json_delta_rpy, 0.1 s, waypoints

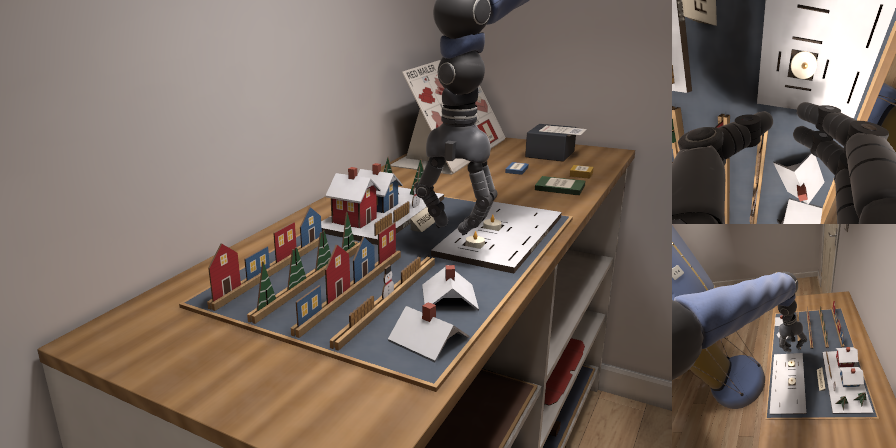R 661 -204 91, 1 0 -100, -99 -14 -1, 25, tips 0 -24 177, 15 24 178, -15 22 178. Base. Camera 197 791 513, 55 -75 -37, -81 -58 -4

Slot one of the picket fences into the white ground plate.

{"arm": {"position": {"x": 14.4, "y": 74.7, "z": -6.3}, "rotation": {"roll": 0.3, "pitch": -0.3, "yaw": -1.3}, "grip": 0.09, "thumb": {"thumb_x": 0.0, "thumb_y": 7.8, "thumb_z": -2.2}, "index": {"index_x": 0.0, "index_y": -5.0, "index_z": -1.1}, "middle": {"middle_x": 0.0, "middle_y": -5.5, "middle_z": -1.3}}}
